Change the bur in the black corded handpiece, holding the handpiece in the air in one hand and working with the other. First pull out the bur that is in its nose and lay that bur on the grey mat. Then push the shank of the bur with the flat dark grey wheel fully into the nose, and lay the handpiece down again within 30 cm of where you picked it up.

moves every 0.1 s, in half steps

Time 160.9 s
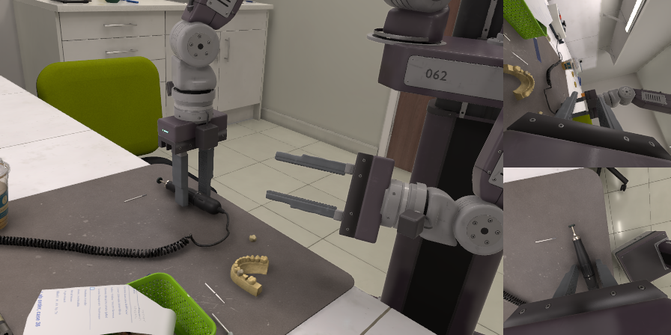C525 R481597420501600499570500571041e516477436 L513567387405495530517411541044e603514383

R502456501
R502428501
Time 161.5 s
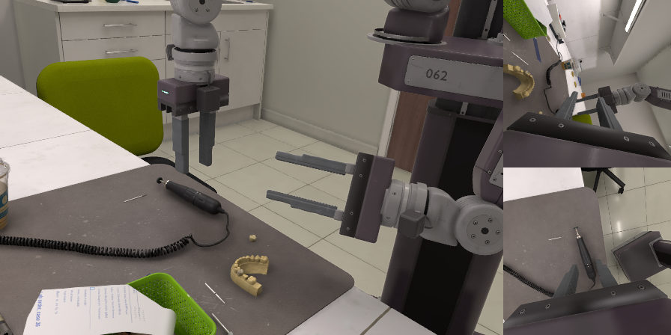C525 R482581420501600499570500571041e520466438 L513567387405495530517411541044e603514383

R502496501
hold
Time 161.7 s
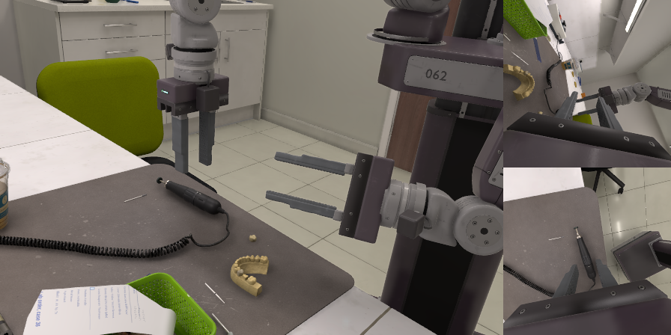C525 R481581420501600499570500571041e520466438 L512567387405495530517411541044e603514383

hold
hold
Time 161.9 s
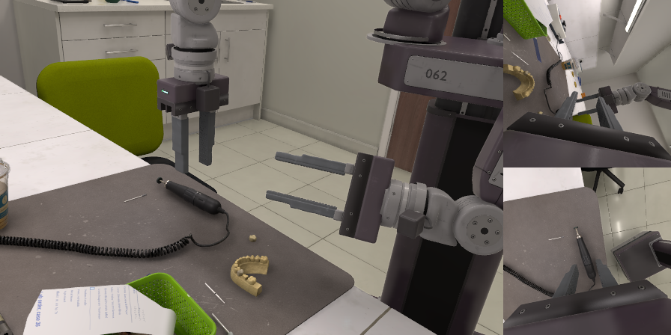C525 R482581420501600499570500571041e520466438 L513567387405495530517411541044e603514383

hold
hold
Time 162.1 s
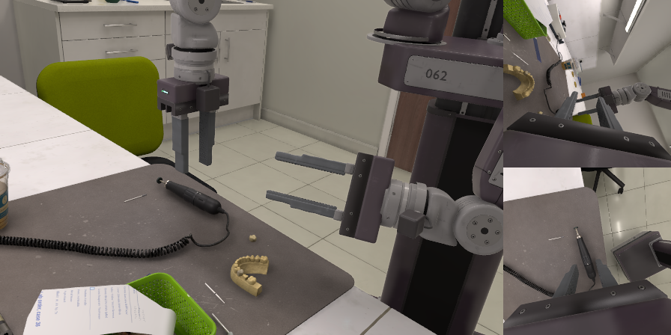C525 R482581420501600499570500571041e520466438 L513567387405495530517411541044e603514383

hold
hold
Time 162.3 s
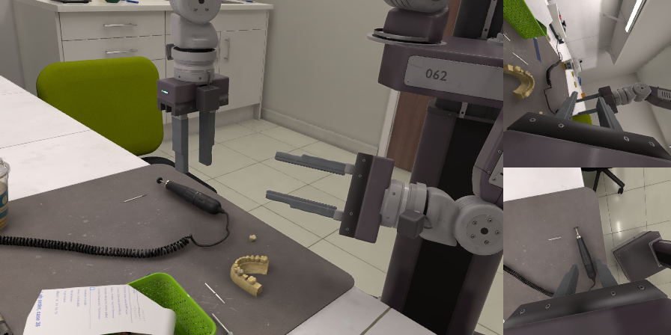C525 R482581420501600499570500571041e520466438 L513567387405495530517411541044e603514383

done
